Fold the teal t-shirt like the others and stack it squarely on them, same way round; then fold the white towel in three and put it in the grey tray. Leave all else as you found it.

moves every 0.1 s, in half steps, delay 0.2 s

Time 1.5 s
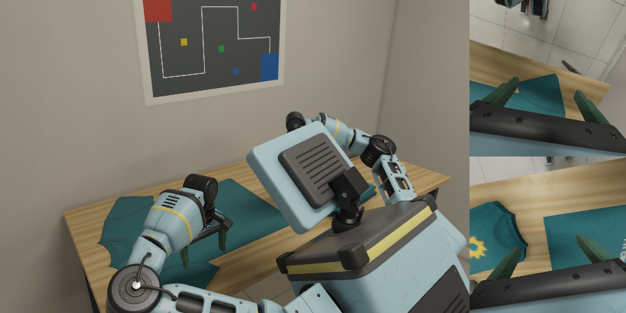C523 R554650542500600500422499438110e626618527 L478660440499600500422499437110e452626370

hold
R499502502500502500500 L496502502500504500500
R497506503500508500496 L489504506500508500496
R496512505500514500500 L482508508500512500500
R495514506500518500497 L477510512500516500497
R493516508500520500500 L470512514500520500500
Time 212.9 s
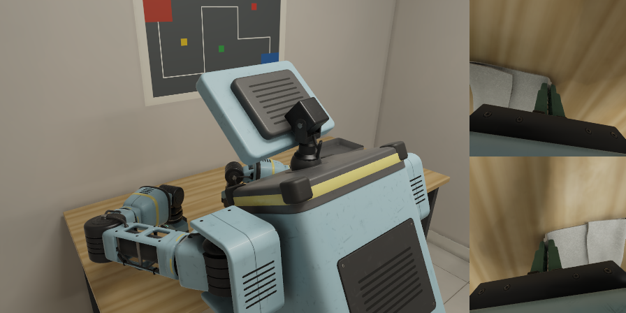C523 R500694529502600498566497425004e577641527 L449692488502600498433503574004e423626416

R510484488505500504500 L509484489505500504500
R510484488506500505500 L513484488506500505500
R512484486508500507500 L515484486508500507500
R515484486506500505500 L515484486508500507500
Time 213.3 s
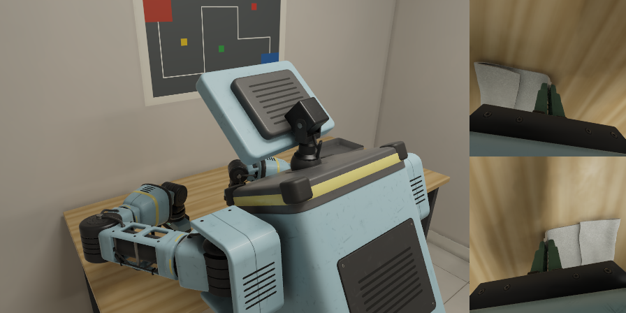C523 R502690526499600501566502425004e580640528 L451688485499600501433499575004e421624414

R514484483506500505500 L516484485506500505500
R516484482506500505500 L516484482506500505500
R517486480506498505500 L516486482506500505500
R518490482508500507500 L516488482508500507500e495486490
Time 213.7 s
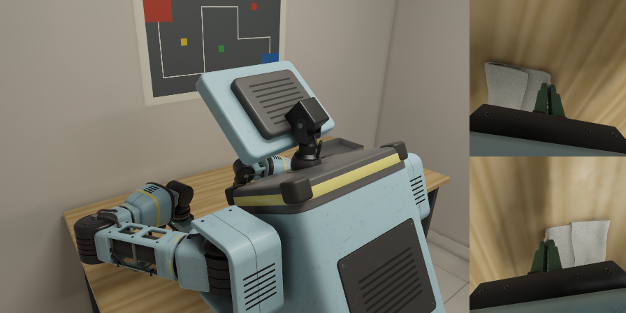C523 R505686523494600506566509425004e585640529 L454685482494600506434491574004e420622411

R517492480508500507500 L518490482508500507500
R517494480506500505500 L518492482508500507500
R516498482508500507500 L516498482508500507500
R516502482509500508500 L516502482509500508500
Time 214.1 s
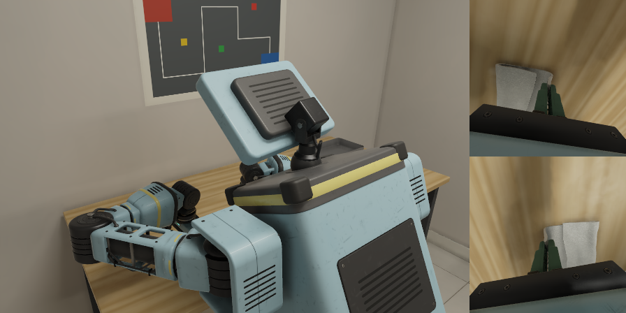C523 R509683518489599512566517426004e590640530 L459682477489599512434483573004e419620408

R516504482511500509500 L518506482509500508500
R517506480511500509500 L518506482508502509500
R518508482509500508500 L517508480509502511500
R516510482509500508500 L518508482511500509500
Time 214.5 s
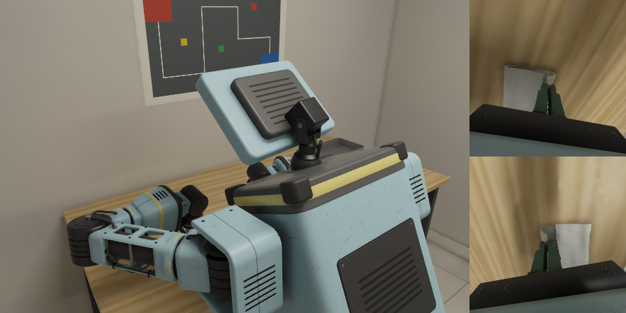C523 R513684514483597519564525428004e595642530 L462683474484597518435476572004e419621407

R516512482511500509500 L516510482511500509500
R514510483511500509500 L514510483511500509500
R513510485511500509500 L515512486509500508500
R512512486509500508500e515506497 L513512488509500508500
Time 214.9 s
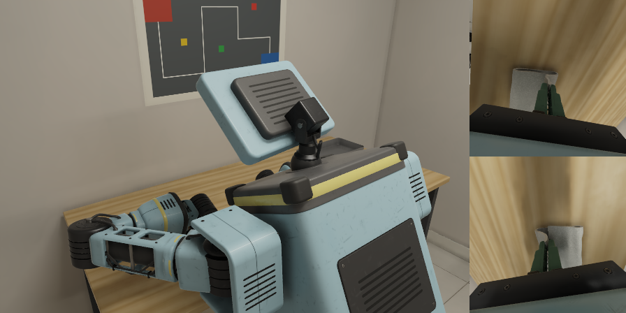C523 R516686510477594526562535430004e599644529 L465685470477594526438465570004e419623407

R512512489509500508500e515506497 L510512488511500509500
R509514489511500509500 L510514488511500509500
R509518489511500509500 L509516489511500509500
R508518491511500509500e516526487 L508518491511500509500
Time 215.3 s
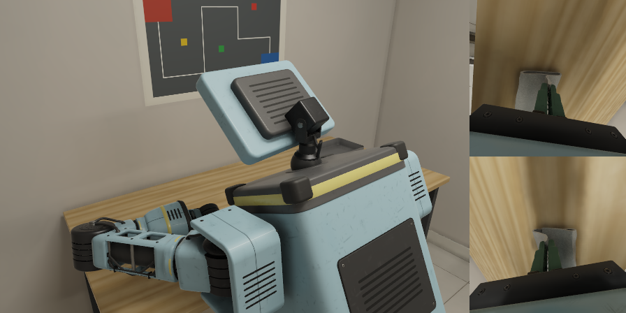C523 R519689507470589534559545433004e602647528 L469688467470590533440455567004e420627408

R507518492509500508500e516532485 L507520492508500509500
R507518492509500508500e516530485 L507518492508500509500e508514512
R504510495e511518491 L504510495506500505500e505506510
hold
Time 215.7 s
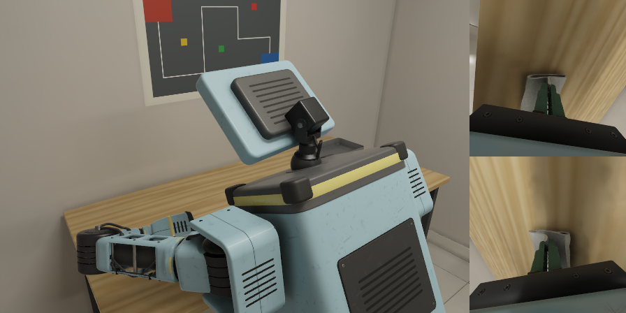C523 R521693506465585539557552436004e605653525 L470691465465585538443448564004e421631410

hold
hold
hold
hold
R501498498500500500510 L503498500500500500510
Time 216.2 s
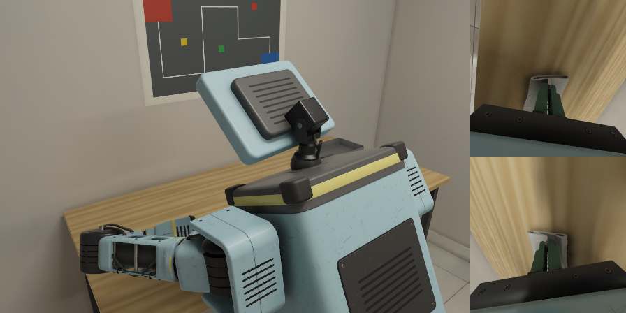C523 R521693505464584540556554437004e606653525 L470692465464584540444446563004e421631411

R503496497500500500516 L505498497500500500516
R503496497 L505498497
R501498498 L503498497
R501498498498500499500 L501498498498500499500
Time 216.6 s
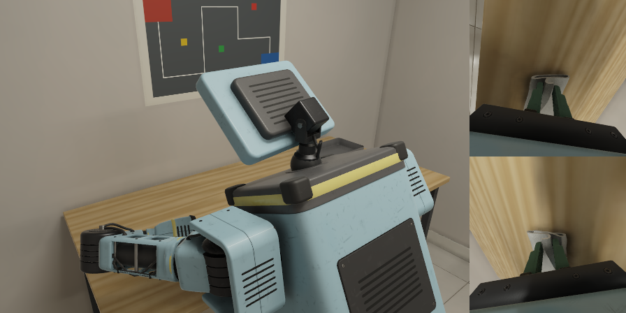C523 R521693505464584540556554437020e606653525 L471692464464584540444446563020e422631411

L500498500
R500498500498500499500 L500498500498500499500
R499498502497500497500 L500498500498500496503
R503498503495500496500 L497498497497500495500
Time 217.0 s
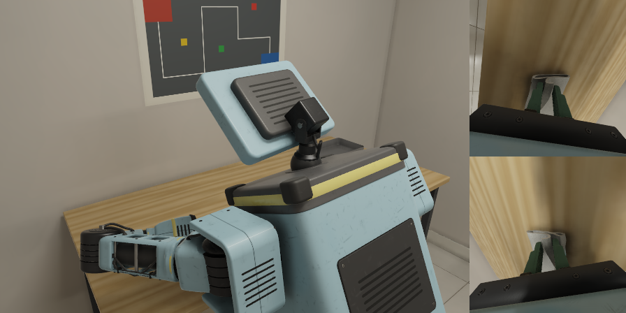C523 R522692505465585539557552436020e605653525 L471691464465585539443448564020e421631411

R509498505494500495500 L494498492494500495500
R516498512492500493500 L488498487492500493497
R521498515492500493500 L483496483492500493500
R521496515492500493500 L482494482492500493500
